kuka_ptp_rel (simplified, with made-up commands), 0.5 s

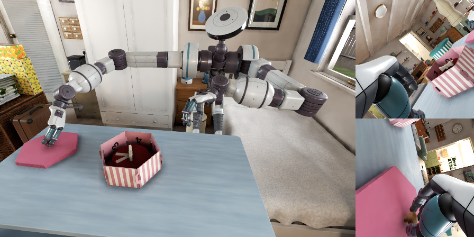R joints -42 93 60 73 123 -25 -81, 724 -856 903, 42 -45 -79, 82 57 11, 20, tips 22 34 153, 30 79 154, 5 70 155. L joints 111 29 -84 128 17 -70 62, 663 -158 1026, 55 -18 -81, -59 60 -54, 50, tips 21 -23 153, 30 -93 155, 5 -93 154. Torso joints 373. Camera 1352 -170 1461, -85 -6 -52, -9 100 2

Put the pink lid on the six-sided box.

R: PTP_REL {A1 8.41, A2 -2.02, A3 2.71, A4 6.54, A5 -18.26, A6 -7.96, A7 17.01}
R: GRIP(4.2)
R: SET_thumb({thumb_x -0.2, thumb_y 4.0, thumb_z -2.0})
R: SET_index({index_x -0.6, index_y -3.8, index_z -1.8})
L: GRIP(50.2)
